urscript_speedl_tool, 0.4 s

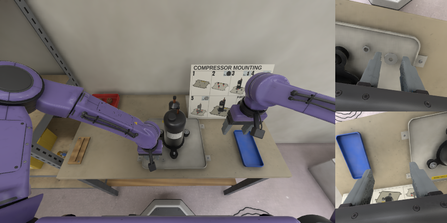R 252 454 267, 0 100 0, -100 0 -1, 66. L -70 632 231, 0 100 0, -100 0 -1, 36. Base. Head 0 52. Camera 666, 0 79 62, 100 0 0

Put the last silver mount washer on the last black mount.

speedl(in_tool([0.000, 0.000, 0.000, 0.00, 0.00, 0.00]), a=5) # right
rq_move(76) # right
speedl(in_tool([0.000, 0.000, 0.043, -0.01, -0.01, 0.00]), a=5) # left
rq_move(157) # left
set_base([0.000, 0.000, 0.000])
set_head([0.00, 0.00])
